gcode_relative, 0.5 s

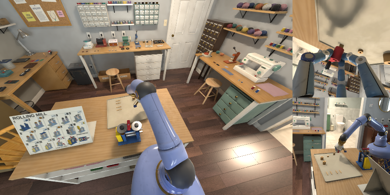R 610 12 91, 5 -61 -79, 100 7 0, 14, tips 0 -31 146, 5 5 145, -6 4 145. Base. Camera 20 138 784, 69 -12 -72, -17 -98 0

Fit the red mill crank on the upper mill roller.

G91 G1 X-57.8 Y6.8 Z7.4 A19.1 B0.0 C0.8 S17.2
